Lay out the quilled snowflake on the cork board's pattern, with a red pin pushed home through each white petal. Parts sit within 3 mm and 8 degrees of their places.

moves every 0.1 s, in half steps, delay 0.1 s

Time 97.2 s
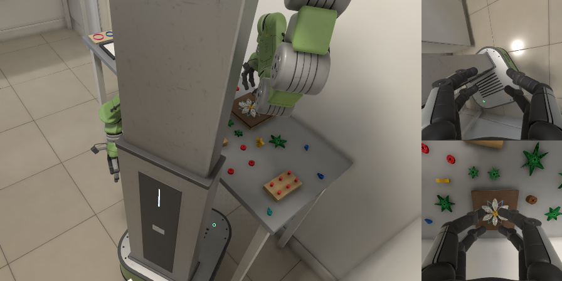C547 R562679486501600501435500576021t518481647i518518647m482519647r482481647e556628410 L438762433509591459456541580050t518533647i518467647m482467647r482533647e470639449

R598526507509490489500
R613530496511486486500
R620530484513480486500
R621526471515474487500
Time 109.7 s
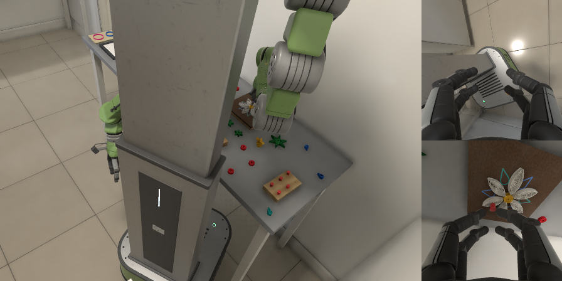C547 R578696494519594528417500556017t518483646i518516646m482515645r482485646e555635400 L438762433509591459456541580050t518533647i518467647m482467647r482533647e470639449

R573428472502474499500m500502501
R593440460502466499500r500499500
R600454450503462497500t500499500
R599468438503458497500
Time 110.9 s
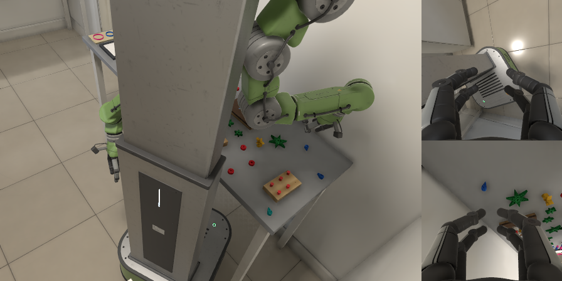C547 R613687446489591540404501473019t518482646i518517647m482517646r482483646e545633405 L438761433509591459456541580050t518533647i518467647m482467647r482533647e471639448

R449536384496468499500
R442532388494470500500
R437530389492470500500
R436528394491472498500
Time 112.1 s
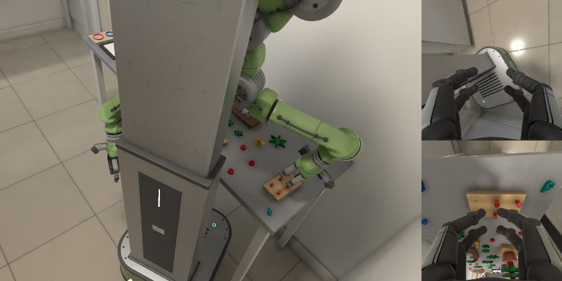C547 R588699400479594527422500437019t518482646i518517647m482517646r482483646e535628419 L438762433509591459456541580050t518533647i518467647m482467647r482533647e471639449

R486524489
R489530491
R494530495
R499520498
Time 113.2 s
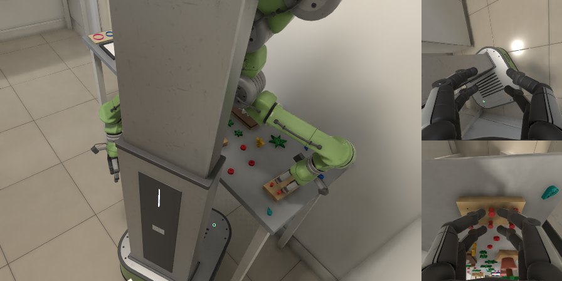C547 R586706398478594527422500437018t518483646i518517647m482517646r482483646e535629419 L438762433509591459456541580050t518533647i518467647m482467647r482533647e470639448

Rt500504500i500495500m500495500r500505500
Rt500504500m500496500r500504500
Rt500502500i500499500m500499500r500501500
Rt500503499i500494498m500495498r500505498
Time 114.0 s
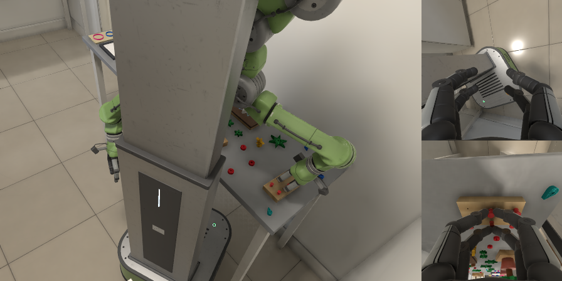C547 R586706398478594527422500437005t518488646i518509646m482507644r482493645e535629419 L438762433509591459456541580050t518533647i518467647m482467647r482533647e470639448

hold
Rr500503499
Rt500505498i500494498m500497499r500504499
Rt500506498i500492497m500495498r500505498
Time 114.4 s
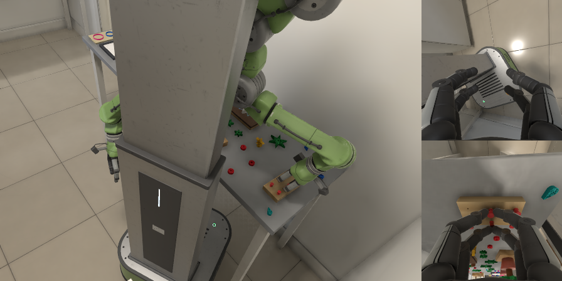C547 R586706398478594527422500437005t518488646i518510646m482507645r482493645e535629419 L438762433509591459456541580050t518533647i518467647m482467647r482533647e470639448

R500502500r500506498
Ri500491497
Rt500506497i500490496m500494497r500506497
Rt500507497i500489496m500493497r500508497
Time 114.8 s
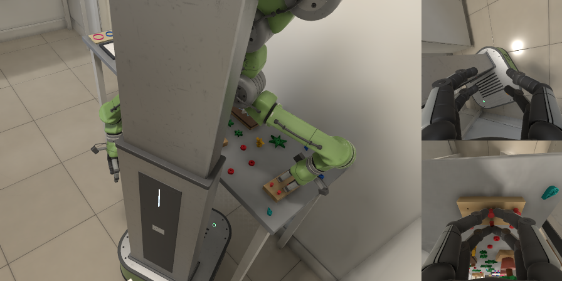C547 R586706398478594527422500437005t518489646i518510646m482507645r482493645e536629419 L438762433509591459456541580050t518533647i518467647m482467647r482533647e470639448

Rt500508497i500488495m500492497r500509496
Rt500508497m500492497
R498494501
R498482501
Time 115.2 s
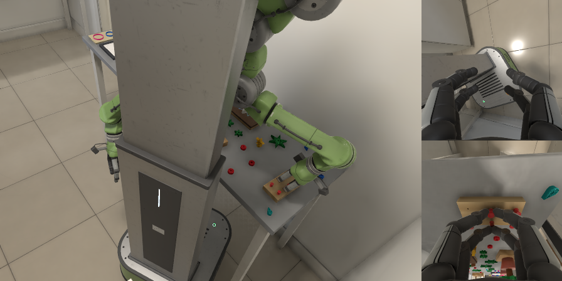C547 R586706398478594527422500437004t518489646i518509646m482506644r482494645e536629419 L438762433509591459456541580050t518533647i518467647m482467647r482533647e470639448

R502472501
R507470504500498500500
R521474515501494502500
R540480530503490503500
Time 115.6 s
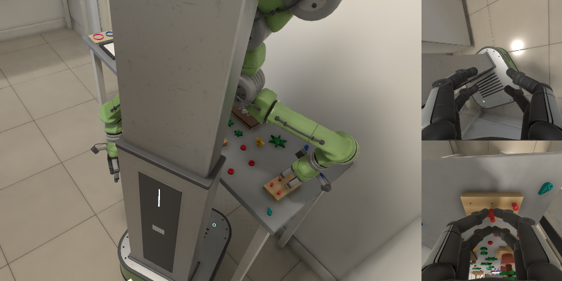C547 R587700399478594526423500436004t518489646i518509646m482506645r482494645e535628418 L438762433509591459456541580050t518533647i518467647m482467647r482533647e471639448

R560482549506482505500
R571484573508472506500
R567486593508460506500
R547490605506452507500
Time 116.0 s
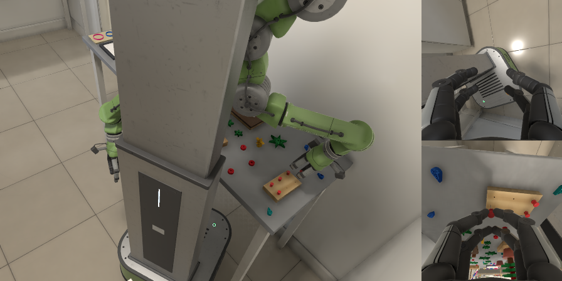C547 R598697409472592525432499427004t518489646i518509646m482506645r482494645e542629411 L438762433509591459456541580050t518533647i518467647m482467647r482533647e470639448

R517492610506446505500
R491494611505440503500
R467496608502438499500
R448498601501440498500
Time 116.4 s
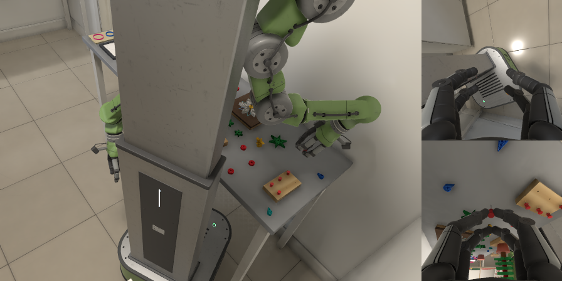C547 R603695432460590514466499406004t518489646i518509646m482506645r482494645e553630407 L438761433509591459456541580050t518533647i518467647m482467647r482533647e471639448

R436498594503442497500
R427498592503444497500
R424496591503446497500
R422496589503448497500
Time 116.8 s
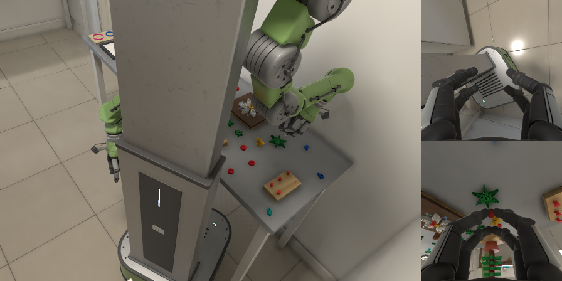C547 R588694455460592493515499401004t518489646i518509646m482506645r482494645e556630408 L438762433509591459456541580050t518533647i518467647m482467647r482533647e470639448

R421496587505448496500
R424496589505450494500
R433496586505456496500
R447496576506464498500
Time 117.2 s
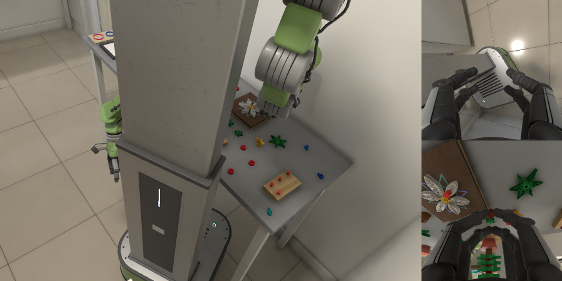C547 R572694474469593481550499414004t518489646i518509646m482506645r482494645e560630417 L438762433509591459456541580050t518533647i518467647m482467647r482533647e471639448

R464502556504474499500
R482510532504486499500
R494520514502494501500
R499528502
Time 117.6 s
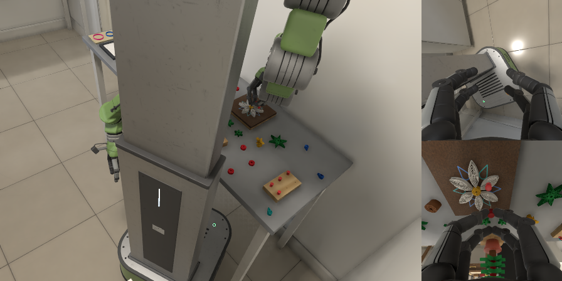C547 R565694484474594478564499423004t518489646i518509646m482506645r482494645e561630424 L438762433509591459456541580050t518533647i518467647m482467647r482533647e471639448

R502522499502500499500
R501510498
R499502498
hold
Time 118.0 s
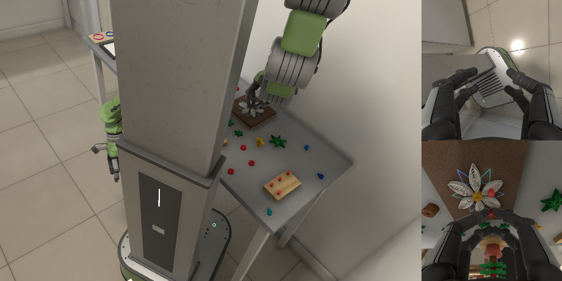C547 R565699484474594478564500423004t518489646i518509646m482506645r482494645e561631425 L438762433509591459456541580050t518533647i518467647m482467647r482533647e471639448

hold
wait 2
R501498498
hold
hold
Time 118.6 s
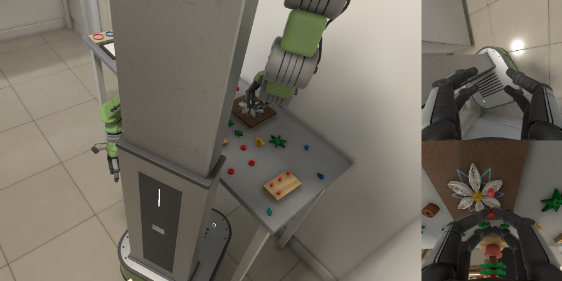C547 R565699484474594478564500423004t518489646i518509646m482506645r482494645e561631424 L438762433509591459456541580050t518533647i518467647m482467647r482533647e470639448

R499498498
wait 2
R501500498
R501502498
R501506498
R500510500
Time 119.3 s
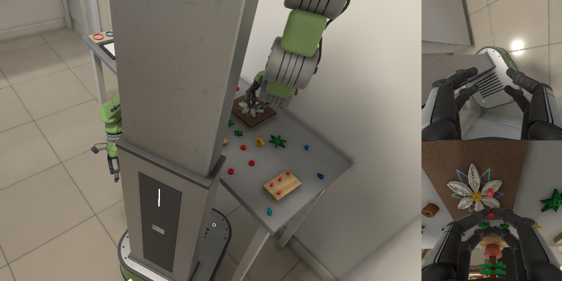C547 R565699484474594478564500423004t518489646i518509646m482506645r482494645e561631424 L438762433509591459456541580050t518533647i518467647m482467647r482533647e470639448

R500512500
R499514498
R499518496
R499518498
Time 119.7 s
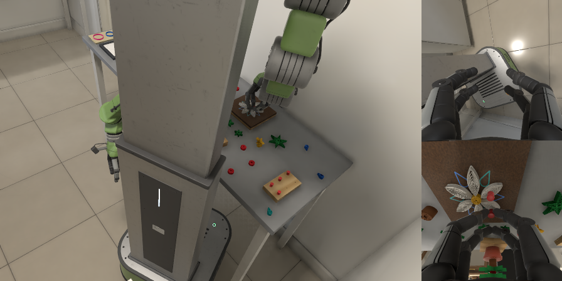C547 R566702484474594478564500423004t518489646i518509646m482506645r482494645e561632425 L438762433509591459456541580050t518533647i518467647m482467647r482533647e471639449

hold
R499504498
hold
hold
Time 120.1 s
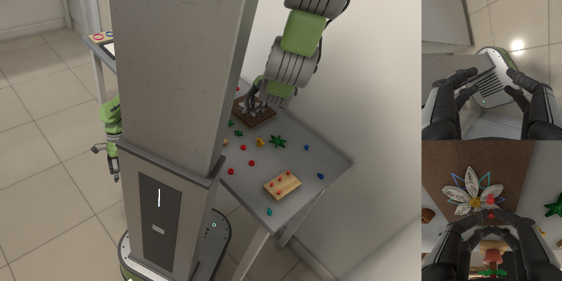C547 R566704484474594478564500423004t518489646i518509646m482506645r482494645e561632425 L438762433509591459456541580050t518533647i518467647m482467647r482533647e470639448

R501500498t500504498i500494498m500496498r500504498
Rt500499500i500499500m500499500r500501500
R499500498i500501500m500501500r500499500
Rt500499500i500502500m500502500r500498500
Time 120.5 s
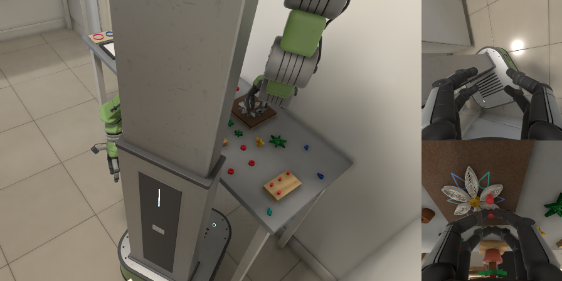C547 R566704484474594478564500423006t518488646i518510646m482507645r482493645e561632425 L438762433509591459456541580050t518533647i518467647m482467647r482533647e470639448

Rt500498500i500502500m500502500r500498500
Rt500497500i500503500m500503500r500497500
Rt500494500i500506500m500507501r500493501
R500494500t500494500m500507501r500492501
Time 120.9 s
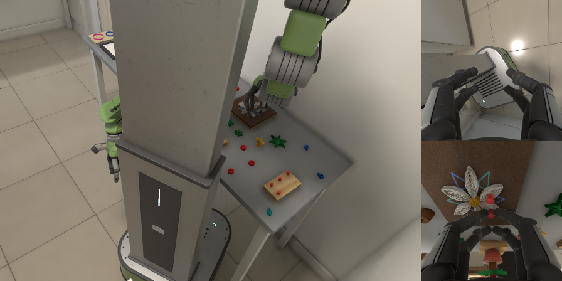C547 R566704484474594478564500423011t518486646i518513646m482509645r482491645e561632425 L438762433509591459456541580050t518533647i518467647m482467647r482533647e471639448

R500484500t500495500m500506501
R499466498500502500500t500500501m500504501
R499440496500510500500r500498500
R498422492500522500500t500502500
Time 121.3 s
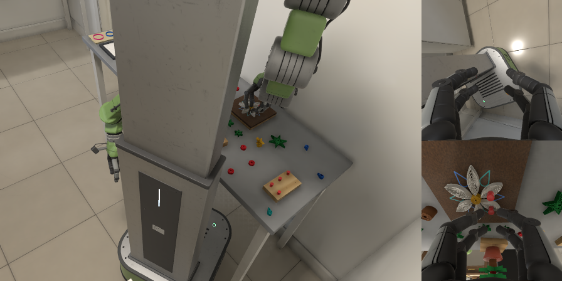C547 R565698484474594478563500422020t518481647i518517646m482516646r482484646e560631423 L438762433509591459456541580050t518533647i518467647m482467647r482533647e471639449

R503422480501544498500
R513438467503562495500
R534462451502572493500
R552486437500572492500
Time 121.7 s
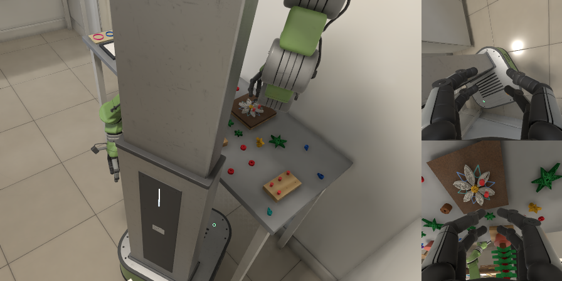C547 R567685481471595489538501408019t518482646i518517646m482517647r482483646e559630416 L438762433509591459456541580050t518533647i518467647m482467647r482533647e470639449

R568506426499564490500
R578520417499554488500
R581526412499544488500
R580530410497534488500
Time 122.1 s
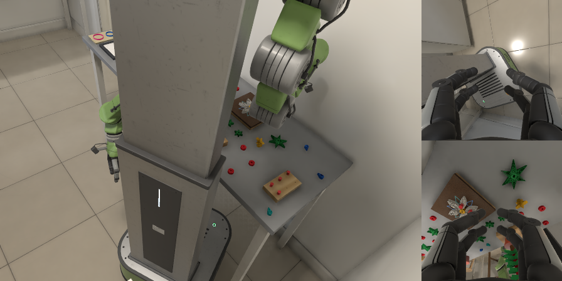C547 R582685464476597504488501401019t518482646i518517646m482517647r482483646e550631400 L438762433509591459456541580050t518533647i518467647m482467647r482533647e470639448

R576532405495526491500
R571534400496520493500
R565534396496516493500
R555534390496512495500
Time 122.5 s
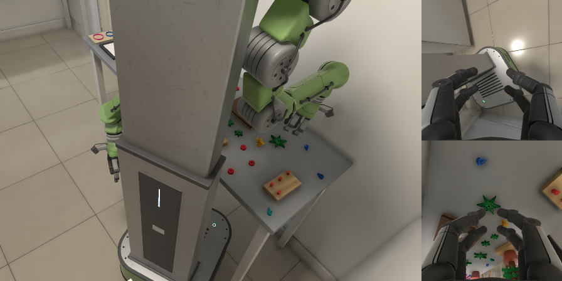C547 R597691447482598506471501404019t518482646i518517646m482517647r482483646e545631400 L438762433509591459456541580050t518533647i518467647m482467647r482533647e471639449

R541530382497508497500
R523526379498504501500
R497522376499500504500
R469516380502498508500
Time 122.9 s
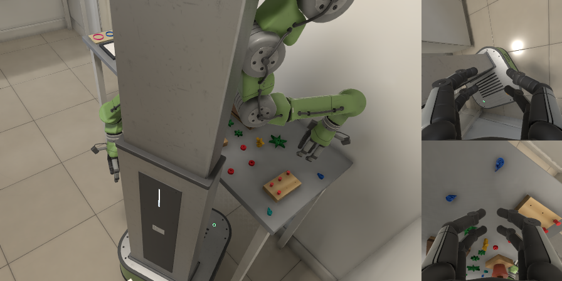C547 R606698419483598507465501406019t518482646i518517646m482517647r482483646e540631407 L438762433509591459456541580050t518533647i518467647m482467647r482533647e471639449

R438508393503498512500
R417500410502500514500
R410498433503500516500
R418498453502500514500
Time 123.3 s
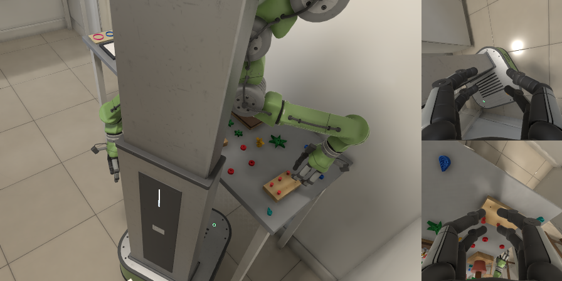C547 R595699400476596510465501406019t518482646i518517646m482517647r482483646e536628413 L438762433509591459456541580050t518533647i518467647m482467647r482533647e470639448

R440502472501500512500
R463504486
R484504494499500504500
hold
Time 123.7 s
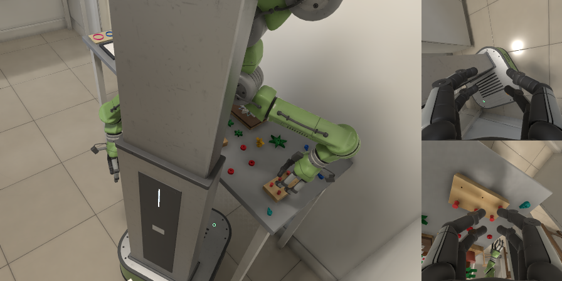C547 R581699393469594513464501407019t518482646i518517646m482517647r482483646e533626419 L438762433509591459456541580050t518533647i518467647m482467647r482533647e470639448

R499500498
hold
R498500499
R494506495
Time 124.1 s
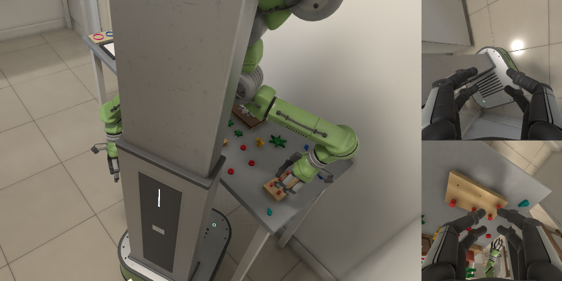C547 R580699393468594512464500407019t518482646i518517646m482517647r482483646e533625419 L438762433509591459456541580050t518533647i518467647m482467647r482533647e471639449

R487512491
R482520487
R479526485
R487526491
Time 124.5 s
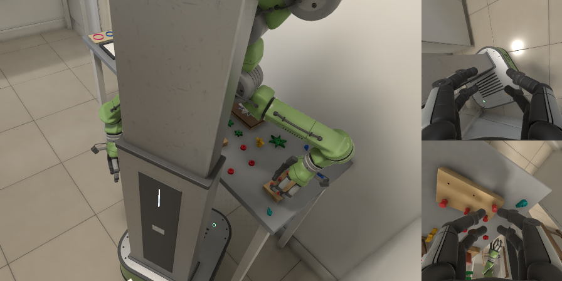C547 R577702390468594512464500407019t518482646i518517646m482517647r482483646e533626421 L438762433509591459456541580050t518533647i518467647m482467647r482533647e471639449

R495520497
hold
Rr500499501
hold
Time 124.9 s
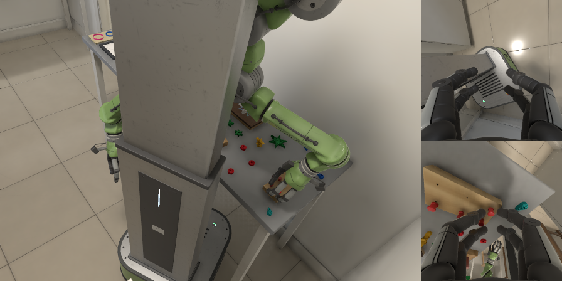C547 R576706390468594512464500407019t518482646i518517646m482517647r482484646e534627422 L438762433509591459456541580050t518533647i518467647m482467647r482533647e471639449

Rr500498501
Rr500497501
hold
R502502501
R502500501
R502500501r500496502
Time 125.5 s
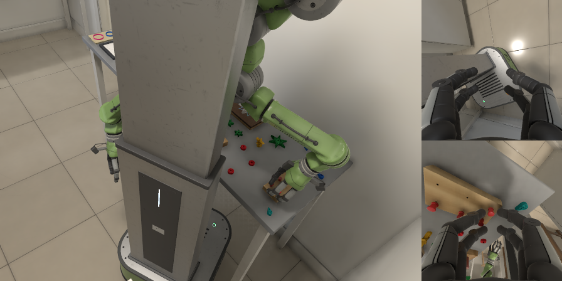C547 R576706390468594512464500407019t518482646i518517646m482517647r482484646e533627421 L438762433509591459456541580050t518533647i518467647m482467647r482533647e470639448

hold
Rr500495502
hold
hold
hold
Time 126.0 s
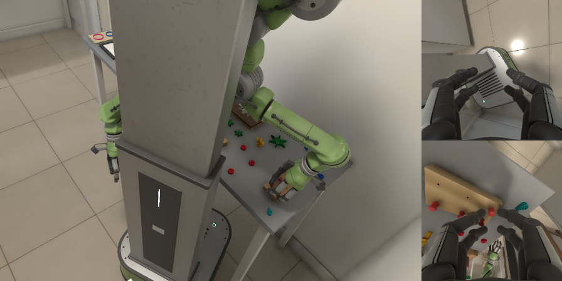C547 R576705390468594512465500406019t518482646i518517646m482517647r482484646e533627421 L438762433509591459456541580050t518533647i518467647m482467647r482533647e470639448

Rr500494502
hold
Rt500504500i500496500m500495500r500503501
Rr500505500
R502502499t500504500i500496500m500495500r500505500
Rt500504500i500495500m500496500r500504500
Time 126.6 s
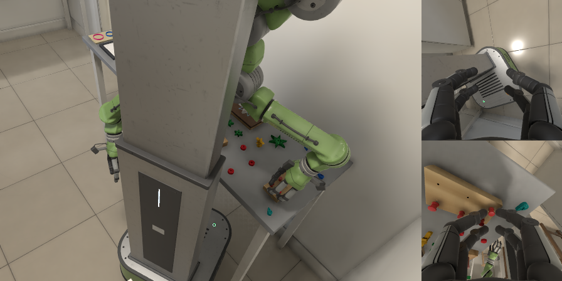C547 R576706390468594512464500407012t518486646i518514646m482513647r482487647e533627421 L438762433509591459456541580050t518533647i518467647m482467647r482533647e470639448

Rt500502500i500497499m500497499r500504499
Rt500505498i500492497m500492497r500509497
Rt500509496i500487494m500487494r500513494
Ri500488495r500511495
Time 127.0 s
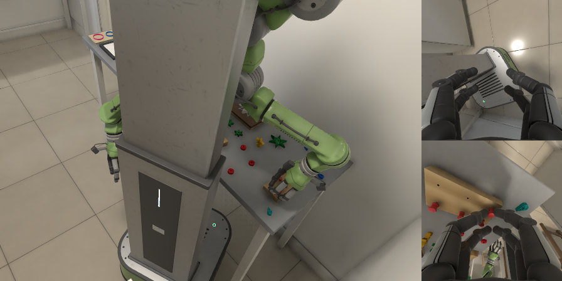C547 R576706390468594512464500407005t518489646i518510645m482507645r482494645e534627421 L438762433509591459456541580050t518533647i518467647m482467647r482533647e471639448

Rr500509496
hold
hold
R500486500
R500474500
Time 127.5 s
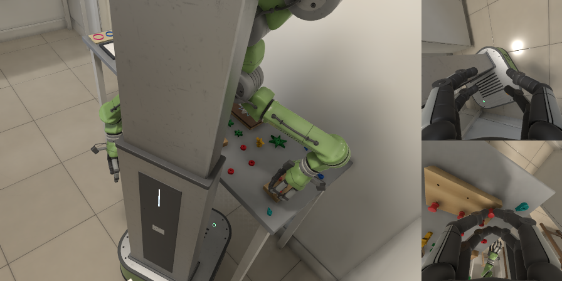C547 R576705390468594512464500407005t518489646i518510645m482506644r482495645e533626421 L438762433509591459456541580050t518533647i518467647m482467647r482533647e471639448

R504470501
R512472505501502502500
R532474516502506508500
R553478530505506511500
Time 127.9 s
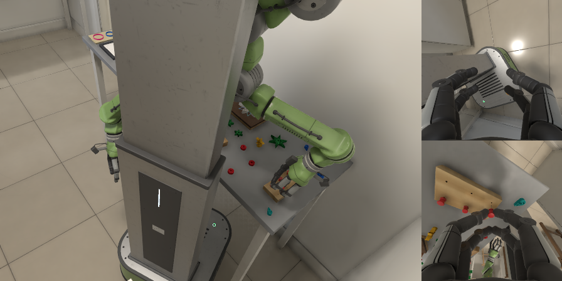C547 R578699391467594513463500407004t518489646i518510645m482506644r482495645e534625419 L438762433509591459456541580050t518533647i518467647m482467647r482533647e470639448

R574478553506504513500
R581476576506500515500e565494450
R571476594505492511500e562482461 Le498498501
R554478607504486507500e551486475
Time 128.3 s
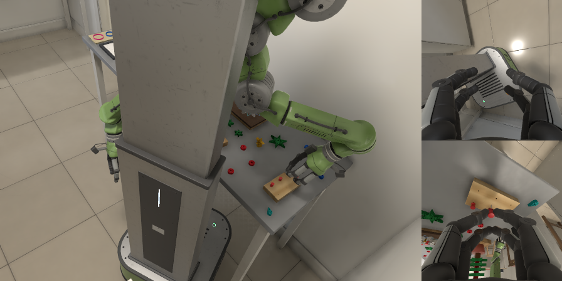C547 R593694404458589516463499407004t518489646i518510645m482506644r482495645e547624409 L438761433509591459456541580050t518533647i518467647m482467647r482533647e470638449

R530482616503480503500
R512484621504474499500
R492490621503468495500
R478490619502466493500
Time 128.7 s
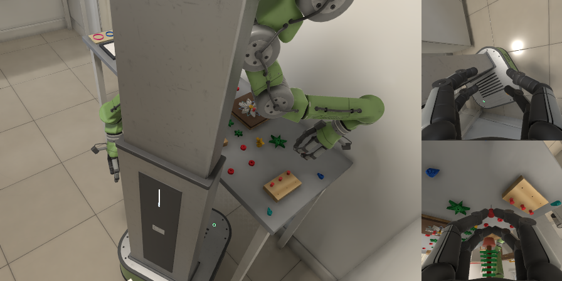C547 R599690429455589509479499402004t518489646i518510645m482506644r482495645e553625407 L438762433509591459456541580050t518533647i518467647m482467647r482533647e470639449

R463494615502464493500
R451496610502464493500
R439500605502466493500
R432502603504468493500
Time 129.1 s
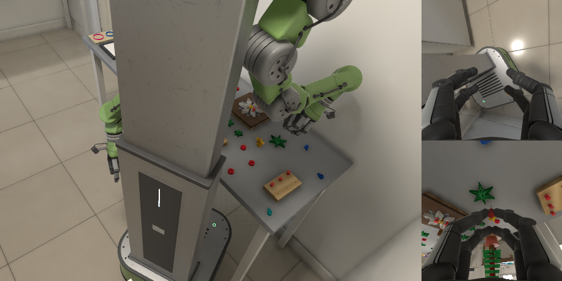C547 R590689453459591496506498400004t518489646i518510645m482506644r482495645e556628408 L438762433509591459456541580050t518533647i518467647m482467647r482533647e470639449

R426504597504468493500
R421504592505470494500
R415508587505472494500
R413510582505476496500
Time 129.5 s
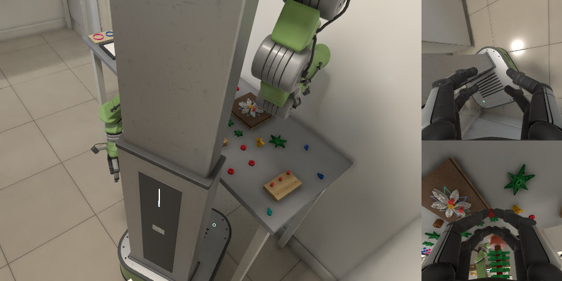C547 R576690471465593489527498404004t518489646i518510645m482506644r482495645e559629412 L438762433509591459456541580050t518533647i518467647m482467647r482533647e470639449

R422512567504482499500
R435514550504486499500
R457518531
R479522514502498501500t500509496i500490496
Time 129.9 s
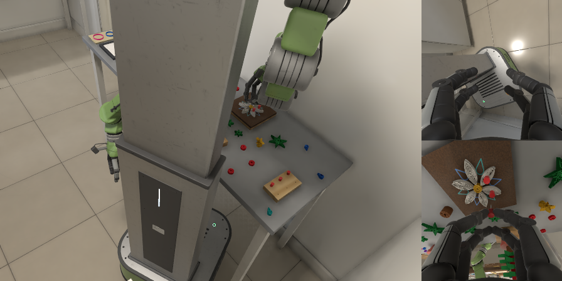C547 R559693486470594485542499409004t518489646i518510645m482506644r482495645e559631422 L438762433509591459456541580050t518533647i518467647m482467647r482533647e470639449

R495526504
R499528498
R501518498
hold
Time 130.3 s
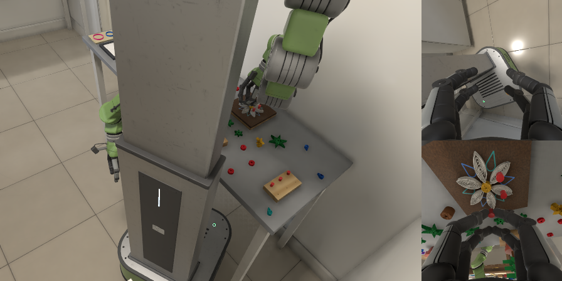C547 R557699487469594485542499409004t518490646i518510645m482506644r482495645e559632422 L438762433509591459456541580050t518533647i518467647m482467647r482533647e470639449

hold
hold
R499506498
R499512498
R500514500
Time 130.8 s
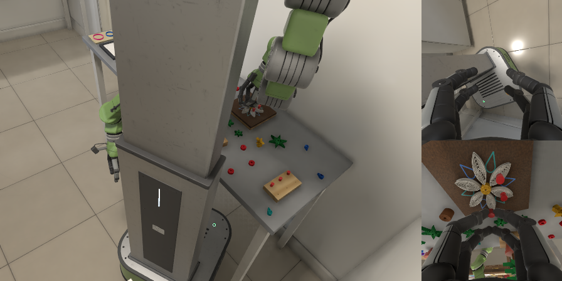C547 R557699488469594485542500409004t518490646i518510645m482506644r482495645e559632422 L438762433509591459456541580050t518533647i518467647m482467647r482533647e470639449

R502514499
R501516498
R499518498
hold
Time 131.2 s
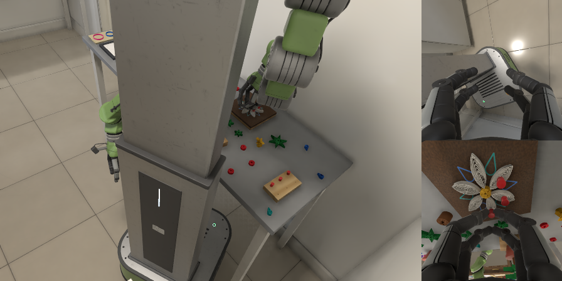C547 R557703488469594485542500409004t518490645i518510645m482506644r482495645e559632423 L438762433509591459456541580050t518533647i518467647m482467647r482533647e470639449

hold
hold
R501500498t500504498i500495498m500496498r500504498
Rt500501500i500499500m500499500r500501500
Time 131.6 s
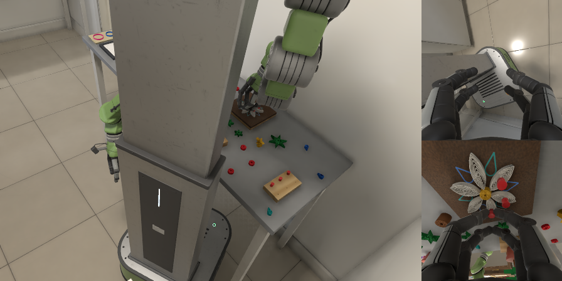C547 R557704488469594485542500409004t518490645i518510645m482506644r482494645e559633423 L438762433509591459456541580050t518533647i518467647m482467647r482533647e470639449

Rt500499500i500501500m500501500r500499500
Rt500499500i500502500m500502500r500498500
R499500498t500498500i500502500m500502500r500498500
Rt500497500i500503500m500503500r500497500
Rt500496500i500504500m500503500r500497500
R500494500i500503500m500505500r500495500
